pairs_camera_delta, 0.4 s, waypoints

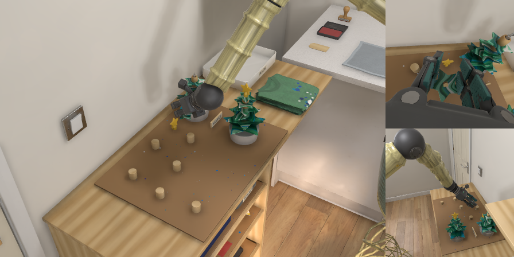R -36 -74 1600, -37 10 92, 85 -36 38, 38. Camera 1151, -3 -76 -65

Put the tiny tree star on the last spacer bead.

position x=+25 y=-117 z=+37 rotation rx=+0.7 ry=+19.0 rz=+16.2 grip=-5
